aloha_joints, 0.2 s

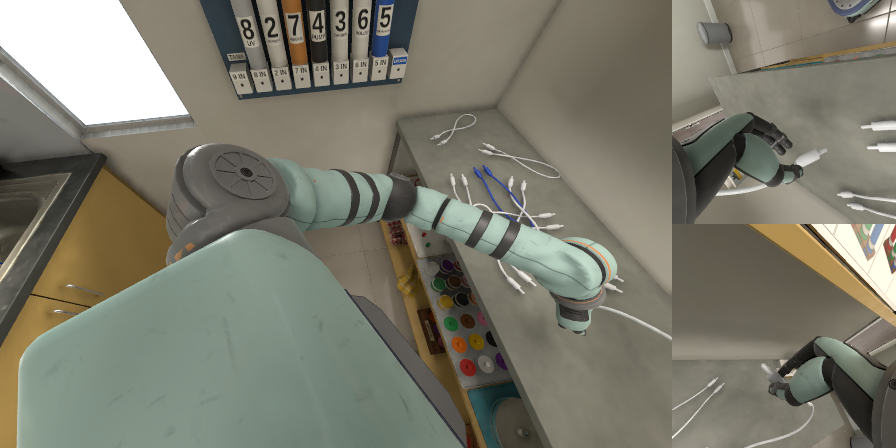R joints 128 34 -115 57 -116 112 -104, 600 -162 1331, 18 6 -98, 31 -95 0, 2, tips 12 29 104, 13 50 105, 6 38 53. L joints 59 10 -60 82 63 -66 -63, 485 -145 992, 80 -21 -56, 53 69 49, 25, tips 12 -21 105, 18 -58 106, 3 -58 105. Torso joints 360. Base. Head 54 57. Camera 50 56 1477, 30 43 -85, 80 -59 -2
[1.025, 0.167, -1.042, 1.428, 1.094, -1.156, -1.093, 0.31, 0.012, -0.021, 0.105, 0.018, -0.058, 0.106, 0.003, -0.058, 0.105, 2.232, 0.602, -2.000, 1.003, -2.017, 1.949, -1.818, 0.03, 0.012, 0.029, 0.104, 0.013, 0.050, 0.105, 0.006, 0.038, 0.053, 0.360, 0.000, 0.000, 0.000, 0.935, 1.000]

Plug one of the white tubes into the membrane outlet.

[1.071, 0.128, -1.050, 1.385, 1.120, -1.241, -1.018, 0.31, 0.012, -0.021, 0.105, 0.018, -0.058, 0.106, 0.004, -0.058, 0.106, 2.232, 0.601, -2.001, 1.002, -2.016, 1.950, -1.819, 0.01, 0.015, 0.053, 0.093, 0.018, 0.026, 0.093, 0.006, 0.038, 0.053, 0.360, 0.000, 0.000, 0.000, 0.935, 1.000]
